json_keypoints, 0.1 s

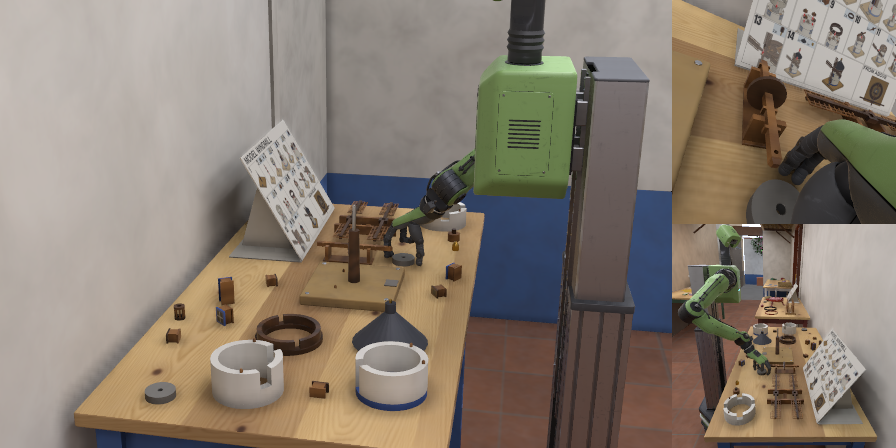R 301 -410 816, 5 8 -100, 88 -48 0, 75, tips 15 2 125, 24 92 126, 6 91 125, -10 40 66. Base. Camera 100 1660 1643, 17 -93 -34, -98 -18 0
{"arm": {"points": [295.7, -419.4, 935.8, 259.6, -386.9, 816.2, 343.1, -432.3, 816.4], "thumb": [15.0, 1.6, 124.8], "index": [23.6, 91.8, 125.7], "middle": [6.0, 91.5, 125.3], "ring": [-9.9, 40.4, 66.5]}, "base": [0.0, 0.0, 0.000]}

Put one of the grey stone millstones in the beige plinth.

{"arm": {"points": [296.1, -419.5, 935.7, 262.6, -388.4, 816.3, 340.3, -430.8, 816.2], "thumb": [15.0, 4.6, 124.8], "index": [23.6, 87.8, 125.7], "middle": [6.0, 86.5, 125.3], "ring": [-9.7, 40.4, 66.0]}, "base": [0.2, 0.0, -0.001]}
